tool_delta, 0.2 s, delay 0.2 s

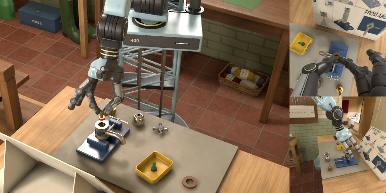R -109 977 1146, -13 91 -40, -96 -1 27, 4, tips 0 -16 175, 30 95 176, 0 11 178, -30 95 176. Base. Camera 1144, 2 63 78, 100 -4 0

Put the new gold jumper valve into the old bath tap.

R494497514498500500496t500511495i500500500m500481491r500501500 B500500500
